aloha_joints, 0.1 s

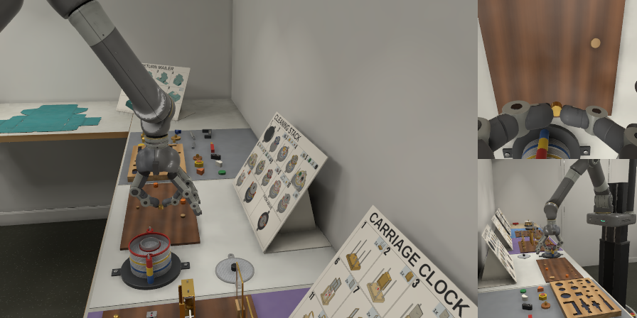R joints -27 42 -34 116 32 40 -19, 538 -19 90, 1 0 -100, 88 -47 0, 6, tips 0 -17 158, 30 96 176, 0 13 160, -30 99 175. Torso joints 874. Base. Camera 188 -901 613, 52 76 -38, 83 -56 2
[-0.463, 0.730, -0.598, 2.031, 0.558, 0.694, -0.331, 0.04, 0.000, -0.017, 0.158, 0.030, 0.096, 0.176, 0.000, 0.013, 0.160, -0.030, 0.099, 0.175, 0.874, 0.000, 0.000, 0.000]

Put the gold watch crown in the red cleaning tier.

[-0.385, 0.665, -0.623, 2.103, 0.528, 0.687, -0.419, 0.00, 0.000, -0.013, 0.156, 0.030, 0.095, 0.176, 0.000, 0.008, 0.158, -0.030, 0.098, 0.176, 0.874, 0.000, 0.000, 0.000]
